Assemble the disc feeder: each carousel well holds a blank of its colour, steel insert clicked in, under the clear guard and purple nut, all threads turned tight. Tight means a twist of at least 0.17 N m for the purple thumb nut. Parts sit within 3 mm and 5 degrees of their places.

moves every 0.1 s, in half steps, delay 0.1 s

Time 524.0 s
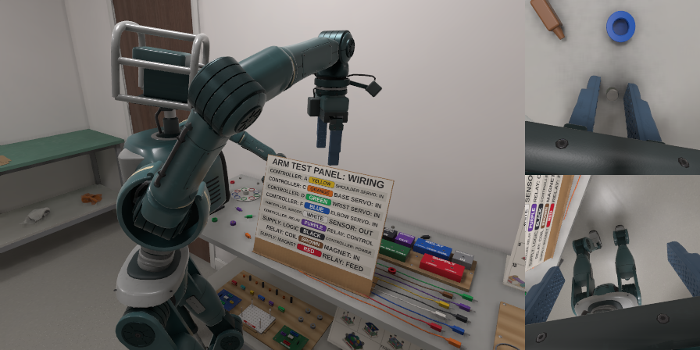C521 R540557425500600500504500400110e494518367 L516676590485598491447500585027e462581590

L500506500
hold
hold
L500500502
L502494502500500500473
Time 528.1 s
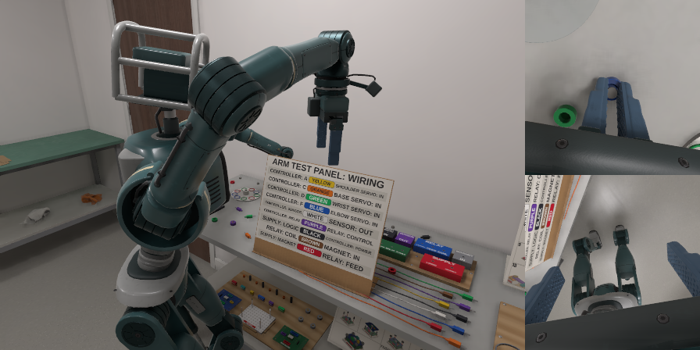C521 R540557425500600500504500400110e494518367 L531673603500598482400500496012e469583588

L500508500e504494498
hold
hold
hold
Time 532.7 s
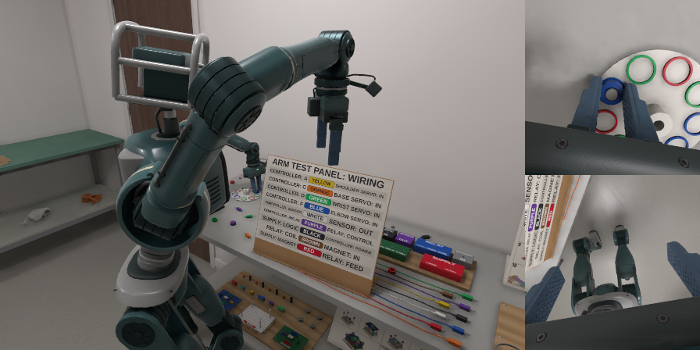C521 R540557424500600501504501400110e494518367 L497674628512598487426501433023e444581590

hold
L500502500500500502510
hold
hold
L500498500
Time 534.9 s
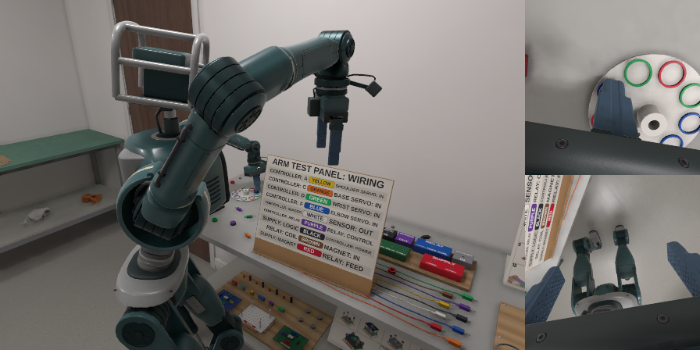C521 R540557425500600500504500400110e494518367 L499672627511599487426500433000e443581590

L498528500
L498518500498500500500
L498508500
L498504500
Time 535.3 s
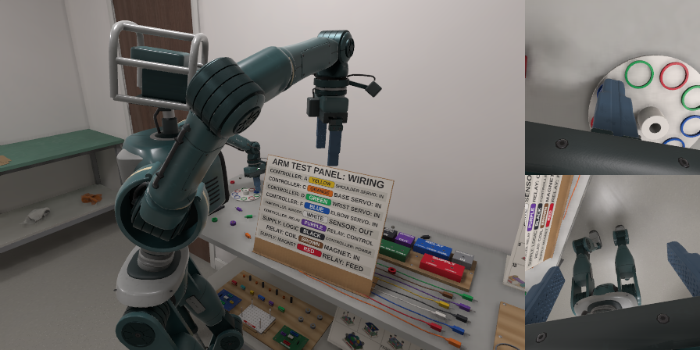C521 R540558424500600501504501400110e494518367 L499672627512599488426501433000e445581590

hold
hold
hold
L500498500
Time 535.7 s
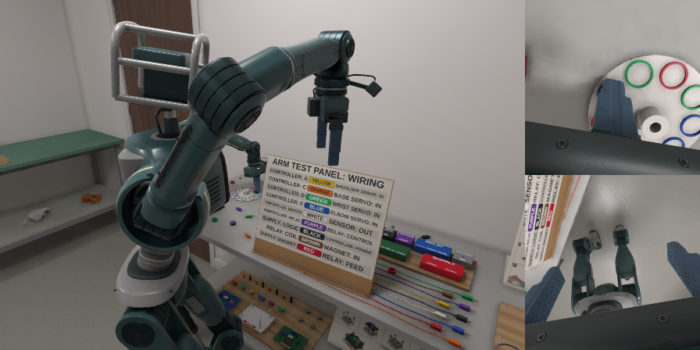C521 R540558424500600501504501400110e494518367 L499672627512598487426500433000e444581590

L500490498500500500527
L502472498e484490501
L508456494500496500500
L539448477498486500500
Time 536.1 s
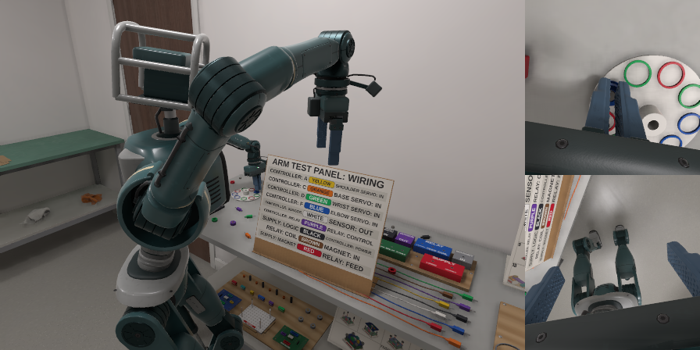C521 R540557425500600500504500400110e494518367 L499670627512598487426500433012e443580590

L573446458498476498500
L598460445498470496500
L608474440496466496500
L610486438496464496500
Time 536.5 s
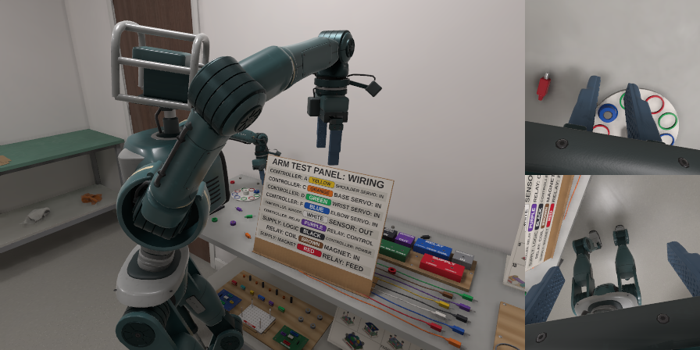C521 R540557425500600500504500400110e494518367 L512659619515598488437501423027e443579590

L612492438496464496500
L612496436498462496500
L610498436498462496500
L610498438498464494500
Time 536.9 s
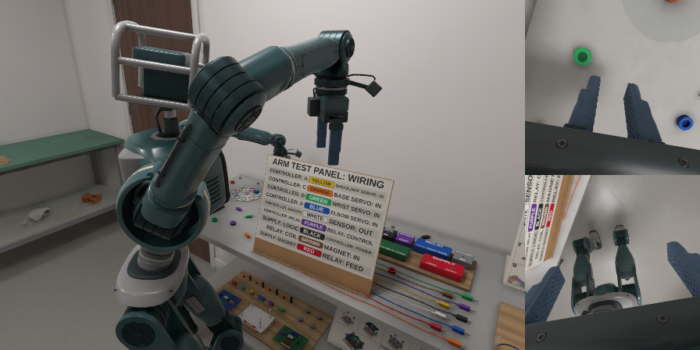C521 R540557425500600500504500400110e494518367 L536657606521597491459500409027e456580590

L612500438498464494500e585502485
L610502440498464494500e591496479
L610506440500464494500e593500469
L610512440500462494500
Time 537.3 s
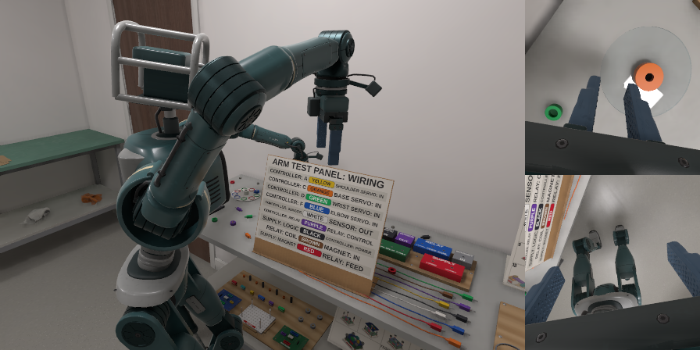C521 R540557425500600500504500400110e494518367 L559658592526596496484500401027e474581587

L608522438500464496500
L598530445500466496500
L586534451500470496500
L561534466500480496500
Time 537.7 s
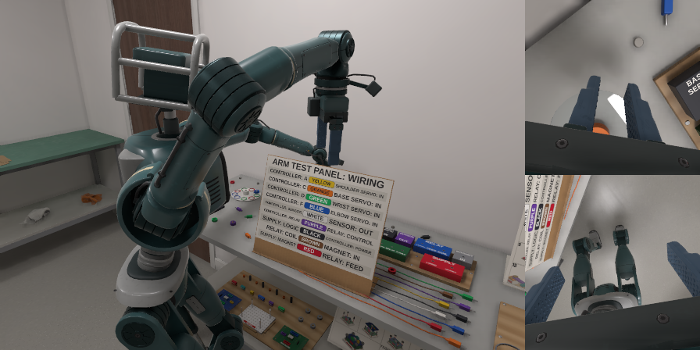C521 R540557425500600500504500400110e494518367 L582662580529596503510500401027e495583577

L533528483500490498500
L512518494500494498500
hold
hold
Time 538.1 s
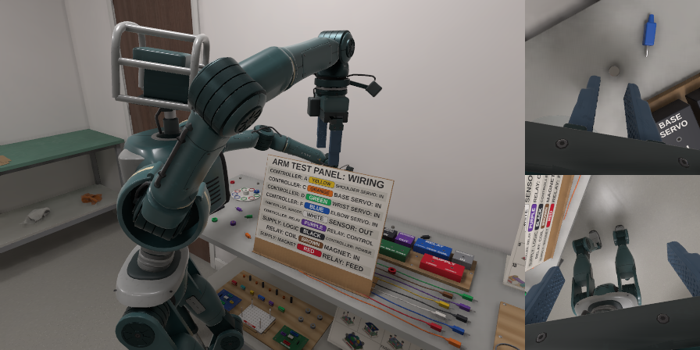C521 R540557425500600500504500400110e494518367 L591668575530595506521499402027e505588569

hold
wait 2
L500500502
hold
L500500502
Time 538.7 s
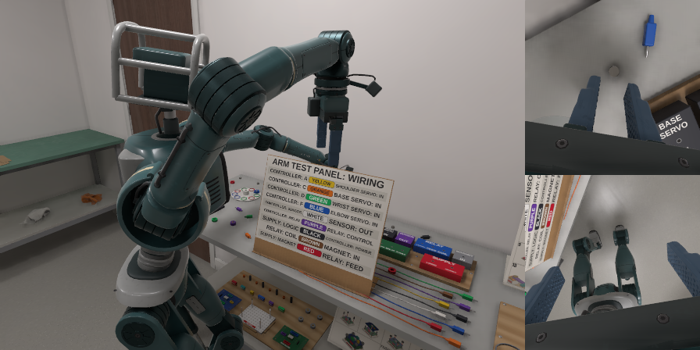C521 R540557425500600500504500400110e494518367 L591668575530595506521500402027e504588569

hold
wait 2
L514510500
L526518501
L526524501
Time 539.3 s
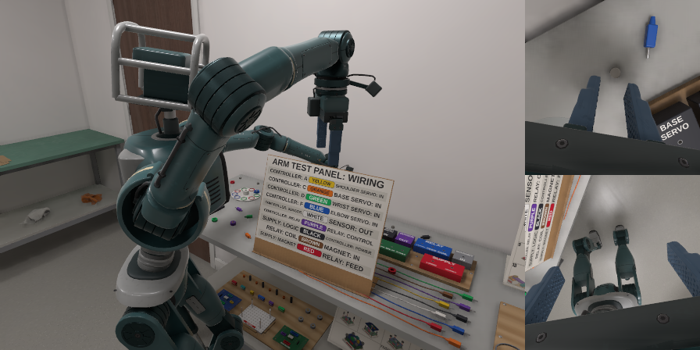C521 R540557425500600500504500400110e494518367 L592668575530595506521500402027e505588568

L516524503
L506522500
L502522500
L500518500
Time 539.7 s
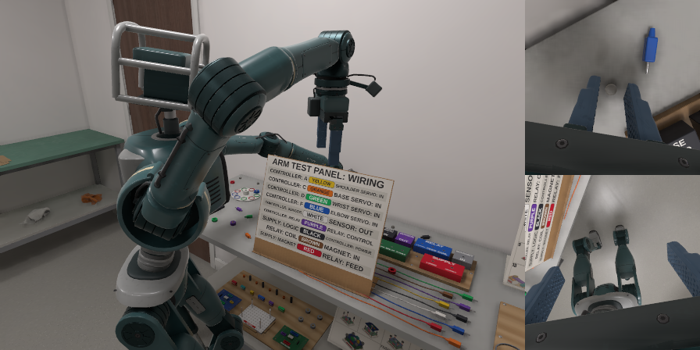C521 R540557425500600500504500400110e494518367 L595673576530595506521500402027e510593562

L502510500
L502508500
L500510500
hold
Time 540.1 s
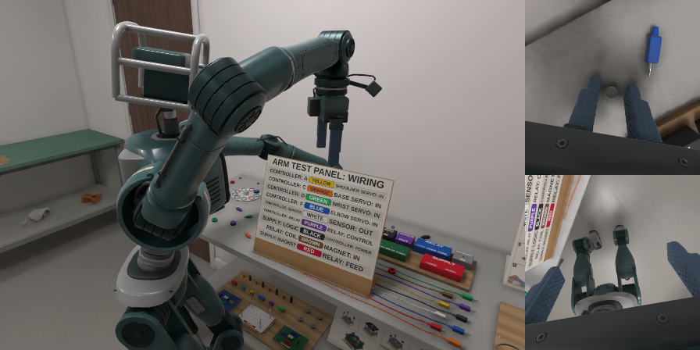C521 R540557425500600500504500400110e494518367 L596676576530595506521500402027e511595560

L500504500
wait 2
L500498500
L500494500500500500473
L500494500
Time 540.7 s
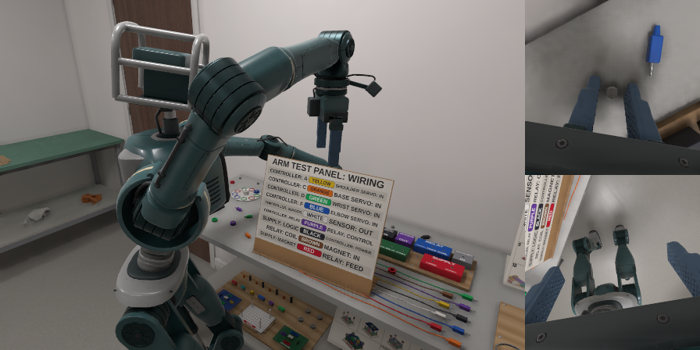C521 R540558425500600500504500400110e494518367 L596676576530595506521500402027e511595560

hold
hold
hold
hold
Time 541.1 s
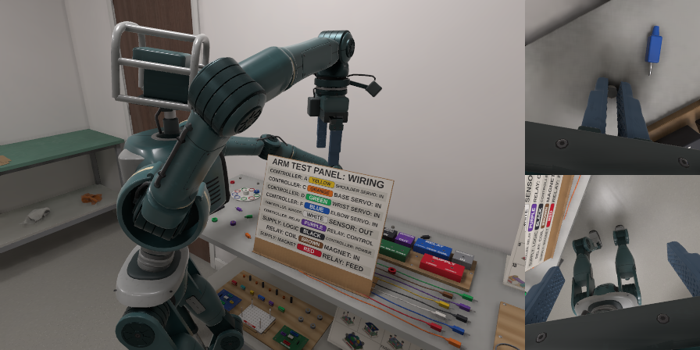C521 R540557425500600500504500400110e494518367 L596676576530595506521500402012e510595561

L500496500
L498476502
L492454506500498500500
L463434525500490500500
L430430546500482500500
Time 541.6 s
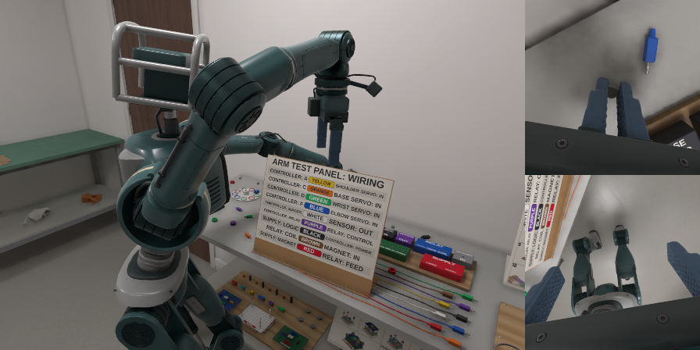C521 R540558425500600500504500400110e494518367 L595671576531595507522500402012e509591564

L406444565500476500500
L393466572498472502500
L389486578498470504500
L389496578498470502500e406484547
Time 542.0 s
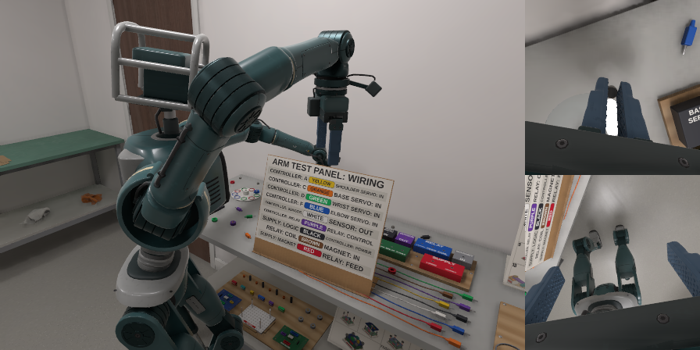C521 R540557425500600501504501400110e494518367 L577659588529595512537500407012e491582580

L387506578500470502500
L391514572500472500500
L398526567500474500500
L408534561500476500500
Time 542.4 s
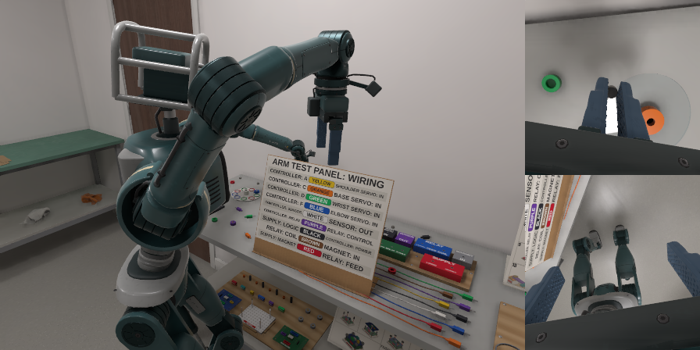C521 R540557425500600501504501400110e494518367 L554660604526595517556500417012e471580588

L439534540500482500500
L463532523
L486518510502496500500
hold
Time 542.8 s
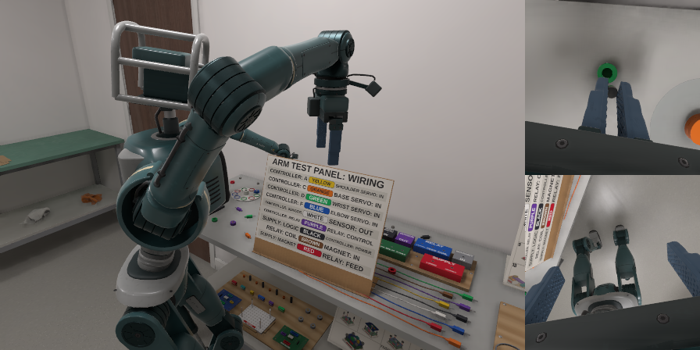C521 R540557425500600501504501400110e494518367 L540667613523595520566499425012e461581590

L500500500
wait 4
L502500498
hold
hold
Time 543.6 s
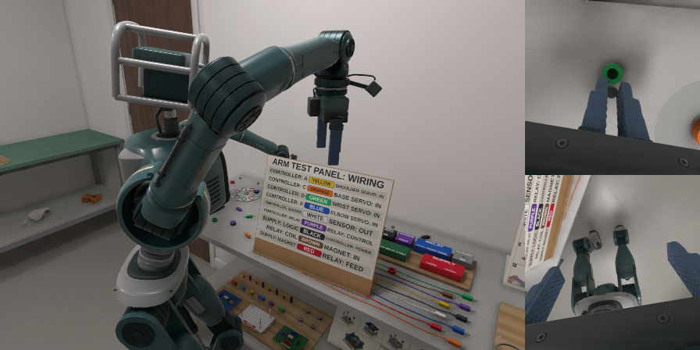C521 R540557425500600500504500400110e494518367 L539668613523595521567500426012e461581590

hold
L510502512
L519504521
L517514517
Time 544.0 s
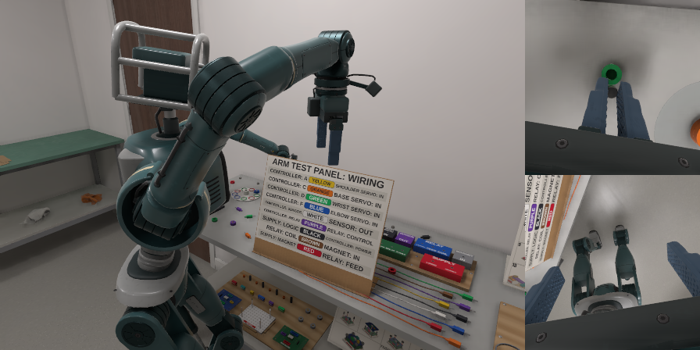C521 R540557425500600500504500400110e494518367 L540668614523595521567500426012e462581590

L508522506
L500522500500500500500
L498518500
L500512500
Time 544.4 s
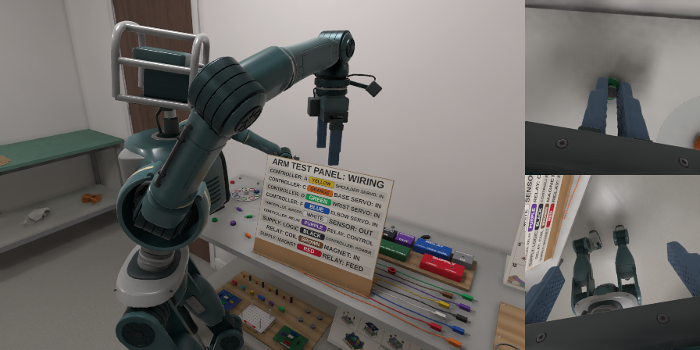C521 R540557425500600500504500400110e494518367 L542671616523595521567500426012e466582589

L500510500
L500508500
L500506500
hold
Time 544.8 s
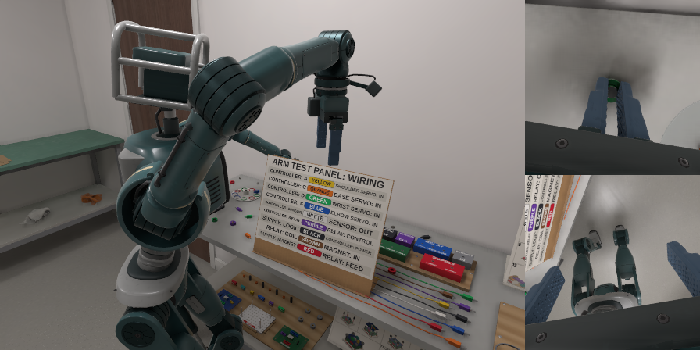C521 R540557425500600500504500400110e494518367 L542674616523595521567500426012e467583589

hold
L500502500500500500520
L500498500500500500524
hold
